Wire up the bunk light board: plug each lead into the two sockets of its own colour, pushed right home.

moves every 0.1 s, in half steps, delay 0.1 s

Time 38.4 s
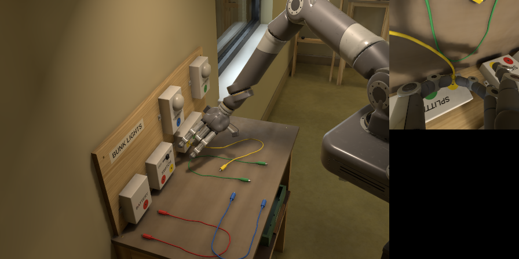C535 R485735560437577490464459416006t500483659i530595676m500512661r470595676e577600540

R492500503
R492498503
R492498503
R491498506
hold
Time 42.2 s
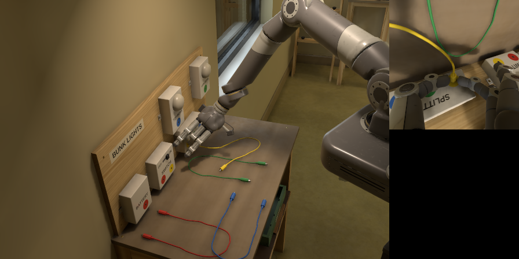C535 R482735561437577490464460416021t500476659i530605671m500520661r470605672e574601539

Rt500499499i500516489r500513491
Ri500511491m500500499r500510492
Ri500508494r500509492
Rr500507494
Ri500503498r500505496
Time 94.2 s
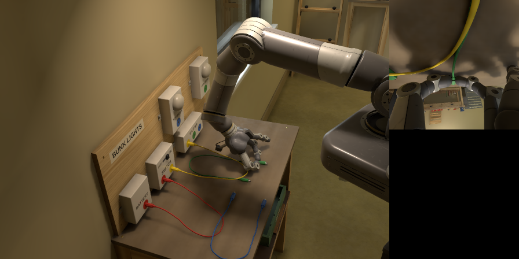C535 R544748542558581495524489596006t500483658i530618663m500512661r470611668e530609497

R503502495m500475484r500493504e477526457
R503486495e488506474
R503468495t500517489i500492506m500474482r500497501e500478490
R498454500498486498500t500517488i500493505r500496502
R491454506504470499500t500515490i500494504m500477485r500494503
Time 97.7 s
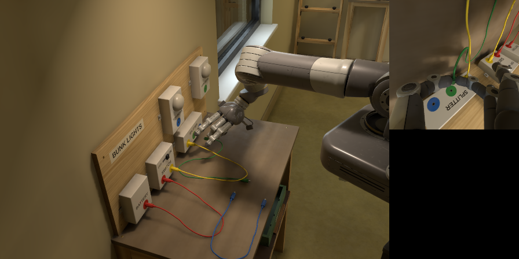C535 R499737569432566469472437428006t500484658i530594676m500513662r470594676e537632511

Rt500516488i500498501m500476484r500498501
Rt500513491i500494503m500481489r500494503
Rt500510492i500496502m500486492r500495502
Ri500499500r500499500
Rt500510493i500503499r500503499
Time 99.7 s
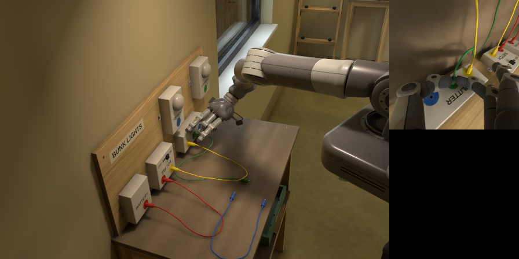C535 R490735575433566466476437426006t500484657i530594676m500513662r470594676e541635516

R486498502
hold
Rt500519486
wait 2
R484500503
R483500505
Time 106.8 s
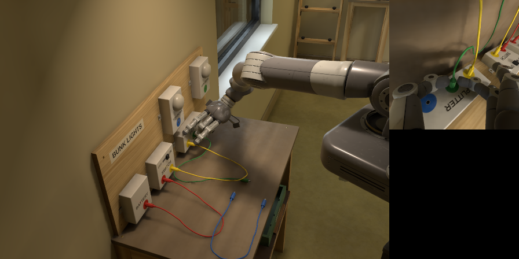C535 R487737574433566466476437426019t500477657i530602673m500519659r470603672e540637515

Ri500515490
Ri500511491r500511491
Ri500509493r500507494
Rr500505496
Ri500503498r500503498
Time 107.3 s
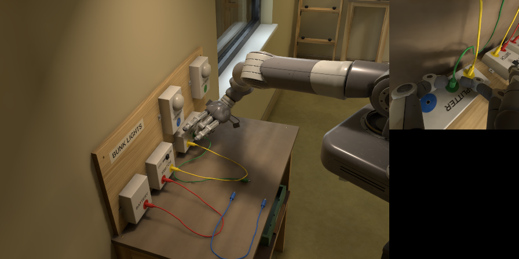C535 R487737574433566466476437426023t500476658i530623658m500522660r470623658e540637515

R504498499i500501499
R523494492502504500500
R544490485502510500500
R546490474504522499500i500502498e464464455
R538492470506534497500i500503497
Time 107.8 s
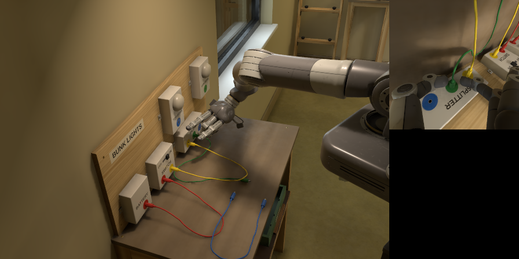C535 R494735572431566471471438427023t500476658i530622659m500522660r470625657e536631509

R533494466506538497500
R536494462505544495500
R542494459507552493500i500504496e459458409
R541494455507556493500e458462391
R545494450507560493500e465464384
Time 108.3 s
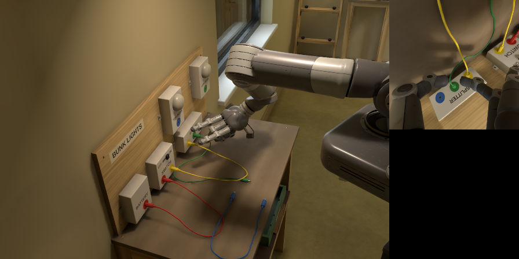C535 R503734563428569502444443440023t500476658i530622659m500522660r470625657e526621492

R547492452507562491500e471462373
R548494449506564489500
R545492452506564489500
R543496450504564489500e503472368
R539496455502562488500e511478369
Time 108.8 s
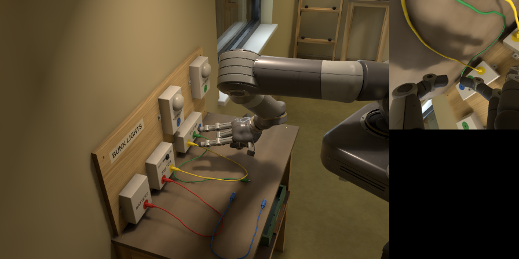C535 R518732549452574547413453486023t500476658i530622659m500522660r470625657e520609451

R532496458500560488500e518480386
R522496464500558490500
R515500467498556490500
R509502470498556490500
R503502471496558488500
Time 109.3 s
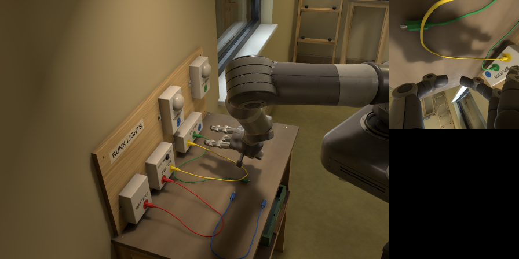C535 R527731539491577563415461535023t500476658i530622659m500522660r470625657e524602432

R497502472494558489500
R492504475494560491500
R490506477493560493500e491500542
R486506478493562493500e487504557
R485506480491564493500e486514561
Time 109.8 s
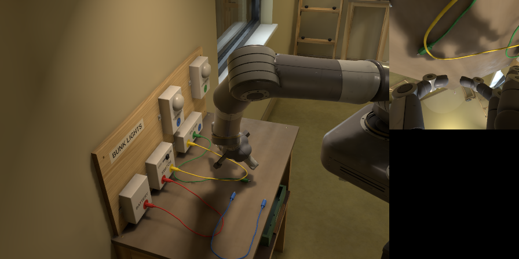C535 R528732531531580552445470578023t500476658i530622659m500522660r470625657e524599439

R484508478489564494500e486522565
R484508478489564496500
R487506480489564498500
R489506482488562500500
R489510484490556502500
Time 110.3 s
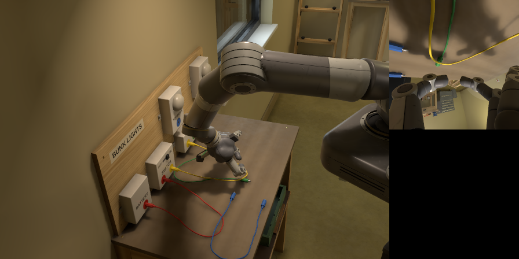C535 R526734524555581521494479598023t500476658i530622659m500522660r470625657e521604453

R494516487492548501500
R498526490494532501500
R503532495496514501500
R506524499498504500500
hold
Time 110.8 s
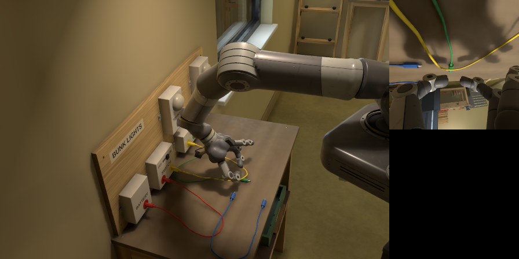C535 R525739519558582495529486595023t500476658i530622659m500522660r470625657e520610466

hold
hold
hold
R494514501t500501500i500502498m500499500
R490526502500498502500t500504498i500500499m500494497r500498502
R492528501t500502499i500502498m500497499r500499500
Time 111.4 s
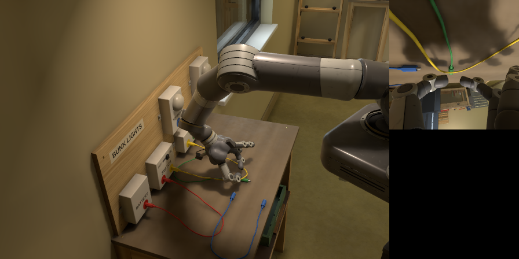C535 R525741519557582495529486595023t500476658i530622659m500522660r470625657e520612467

R496524501t500505498i500500499m500492497r500497503
R500520500t500499501i500505496m500502502r500502498
R500514500
R500508500t500497502i500508493
Rt500497502i500505496
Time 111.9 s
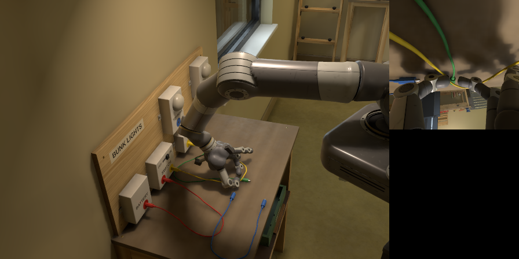C535 R524748520557582495529486595017t500479656i530621660m500519660r470624658e520617468

R508504497i500502498
R513504496t500496503
R513504496t500495503
Rt500495504
Rt500495504
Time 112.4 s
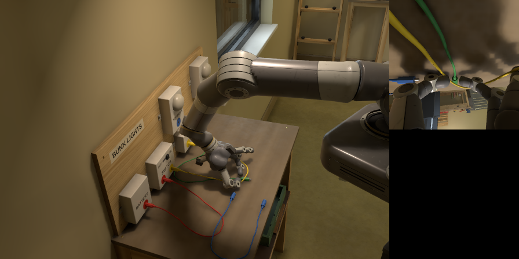C535 R525748519556583495529486595018t500479656i530624657m500520660r470625657e520616468

Rt500495504
R506502497t500493504m500502500
R504490499
R500476500500500500500t500493504
R498468500
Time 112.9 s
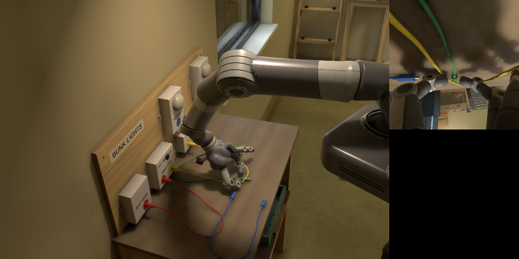C535 R525745519556583495529486595026t500473660i530624657m500522660r470625657e520614467

R502466500t500500499
R514476500500494500500t500503498
R526488500500490498500t500504498
R532496497502490498500
R530500497502490498500
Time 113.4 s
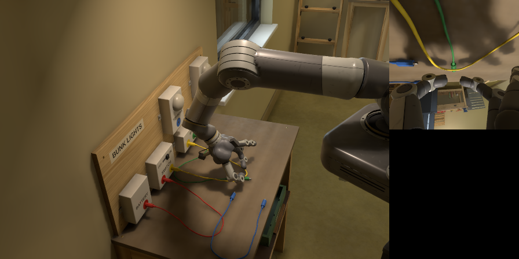C535 R530740519557582498523486596024t500475658i530624657m500522660r470625657e521607464

R518500497500492500500
R506500499
hold
hold
R512512502500494498500
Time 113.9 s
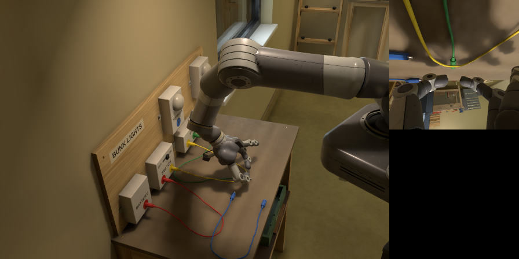C535 R532740519557582500520486597024t500475658i530624657m500522660r470625657e521606463

R523522502500488498500
R516528501
R506526501
R502522502
R498516500
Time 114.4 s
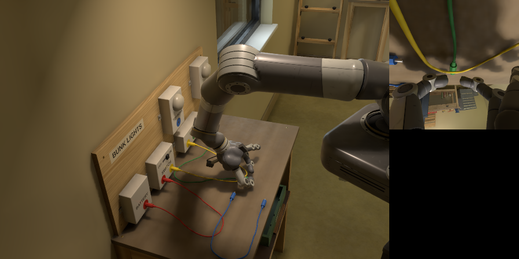C535 R535747519558582503515486598024t500475658i530624657m500522660r470625657e520611463

R492508501
R484504503
R477502506
R474500504
R474500504
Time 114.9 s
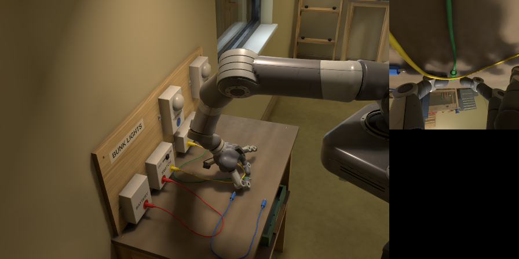C535 R531748520557582503515486598023t500476658i530624657m500522660r470625657e520613464

R478500504
R485500505
R490502504
hold
R498504500
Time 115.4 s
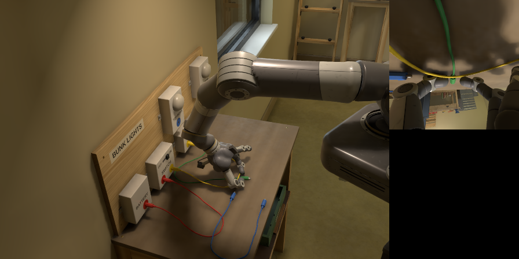C535 R527748521557582503515486598023t500476658i530624657m500522660r470625657e520615465

Rt500499500
hold
hold
hold
hold
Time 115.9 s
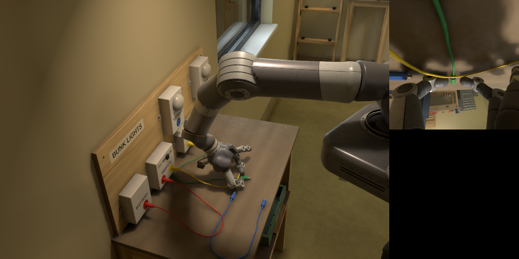C535 R527748521557582503515486598023t500476657i530624657m500522660r470625657e520615465

Rt500504501m500495500
hold
Rm500495500
Rt500503501m500495500
Rt500503501m500495500
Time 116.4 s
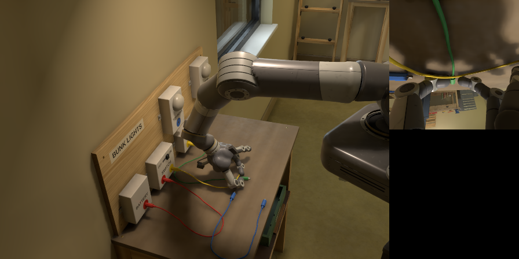C535 R527748521557582503515486598014t500480657i530624657m500517660r470625657e520615465

Rm500495500
Rt500498500m500495500
Rm500495500
Rt500503499m500495497r500499501
Ri500497503m500496497r500496503
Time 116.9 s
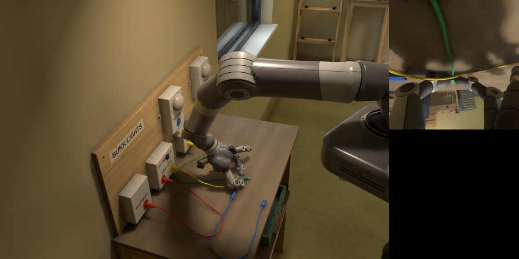C535 R527748521557582503515486598007t500480657i530624657m500511660r470625657e520615465

R506494499t500505499i500495504m500495497r500495504
R516480497m500494497r500494505
R528458497500498498500t500505498i500497503m500493496r500495504
R536438498500496498500i500494504m500492496r500494505e508442476
R542438509500482500500t500506497i500493505m500491495r500493505
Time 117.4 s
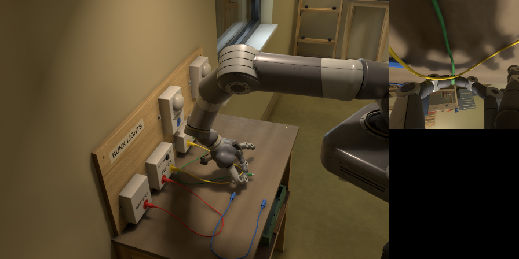C535 R532739520558582504513486598007t500482658i530618662m500512660r470617663e521607462

R543454527498460500500i500493505m500490495r500492505
R541468540498446500500t500507496i500493505m500489494r500494504
R538474544498440500500i500493505r500494504
R536476545498438500500t500508496m500488493
R534478545498440500500m500487493r500498501
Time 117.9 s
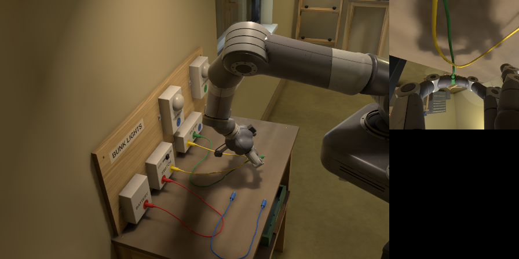C535 R543730531548583529465488593006t500482658i530607670m500512660r470607670e525592456

R528478546498440500500t500509495i500499500m500486492
R520478549498440500500i500501499m500485491r500501499
R513478553498440502500t500510495r500502499
R507478554498440500500i500502499m500484490
R497478555498440500500t500511494m500483490
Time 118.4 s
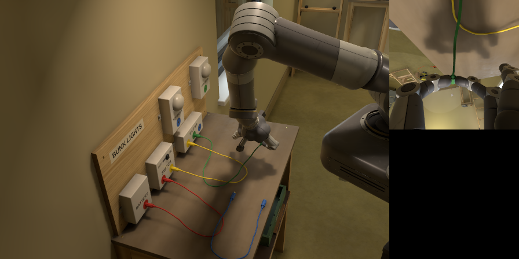C535 R548724544527584547423490563006t500482658i530607670m500512661r470608669e528584457

R489478559500442500500
R484478561500442500500t500512493i500499500m500482488r500499501
R474478563498440500500
R470476566498440500500i500498501m500480487r500498501
R471476568500440500500
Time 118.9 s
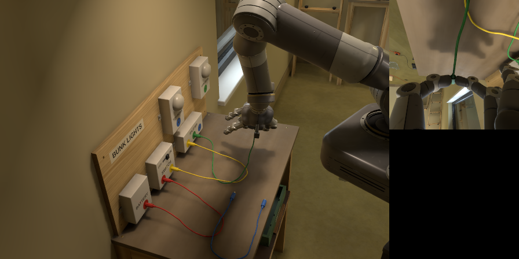C535 R541718563495585553401491505006t500482658i530607670m500512661r470607670e533577472

R468476566500442500500t500513492i500498501m500479486r500498501
R468478566500442500500
R468478566498440500500t500514491i500498501m500477485r500498501e540488583
R469476568498440500500
R469476568500440500500t500515491i500498502m500476484r500497501
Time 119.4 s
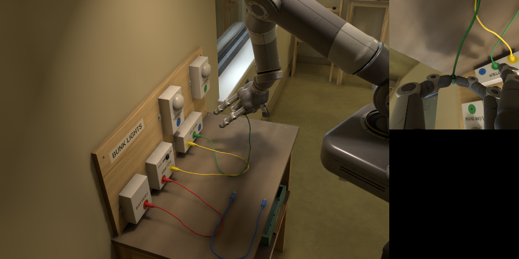C535 R532711581469586541414492450006t500482658i530604671m500512661r470604671e543573493

R466476566500440500500
R468476566498442500500t500516490i500497502m500475482r500498501e529524568
R469478568500444500500
R464480563500450500500t500517489m500474481r500498501
R454480554500462500500i500498501m500473481r500498502
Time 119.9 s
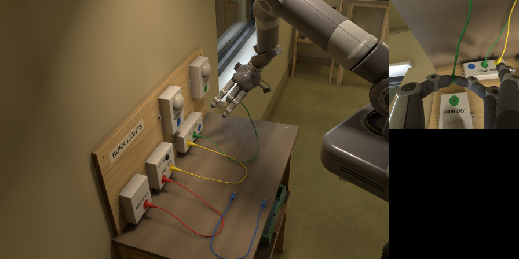C535 R522705598453586519453493412006t500482658i530601673m500512661r470602673e551580511

R454484540500478500500
R459490525500490502500i500497501r500497502
R472494513i500496502m500474481r500496502
Rt500514491i500493503m500478485r500495502
Rt500510494i500493503m500483489r500495502
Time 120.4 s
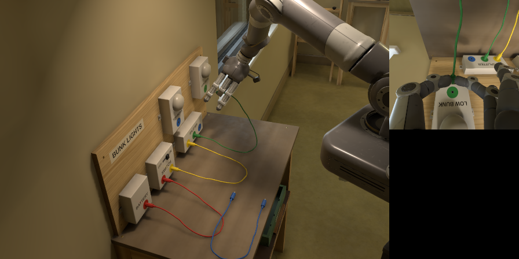C535 R513703605451586513463493408006t500482658i530597676m500511661r470597675e552585516

Ri500495502m500484490
Ri500499500
hold
hold
Ri500502499
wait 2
R483490507499502496500
R465480512499504494500
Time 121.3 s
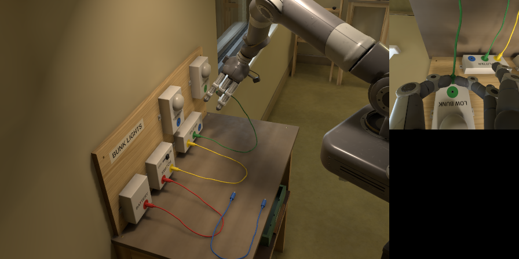C535 R513703605451586513462493408006t500482658i530594676m500511661r470594677e551585515

R460484513499504496500t500511494m500483489r500501500
R466492514t500510494m500484490
R480496511
R491498506
R492500501
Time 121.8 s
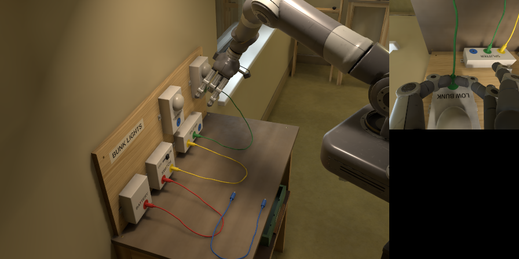C535 R505700608453587514460493409006t500482658i530594676m500511661r470595677e549588515

R492500501
R494498503
R494498503t500511494m500483489
R492498503t500513492m500480486
Rt500515491m500477484
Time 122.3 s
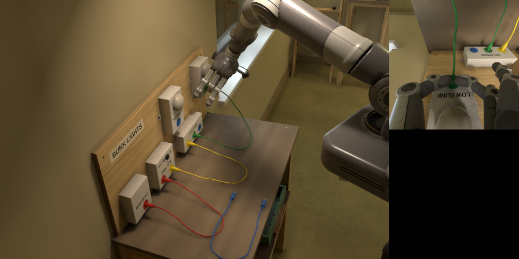C535 R504700608453587514460493409006t500482658i530594676m500511661r470595677e549589515

R490498504t500516490m500474482
R490500504t500518488m500472479
R490500504t500520487m500470476
hold
Rt500520486m500470477
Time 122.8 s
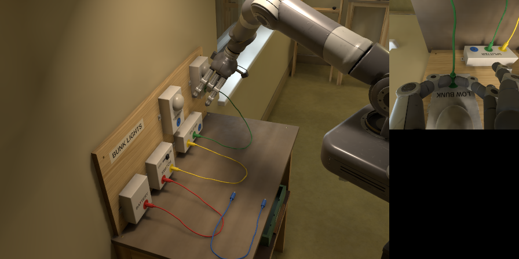C535 R503700609453587514460493409006t500482659i530594676m500511660r470595677e549589515

hold
hold
R494500499500500500500m500472479
Rt500522484m500473481
hold
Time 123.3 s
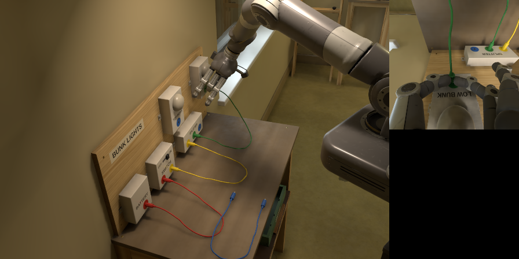C535 R503700609454587514459493409005t500481660i530594676m500509659r470595677e549589515

hold
R494498499
R492498499
R490498500
R488498500
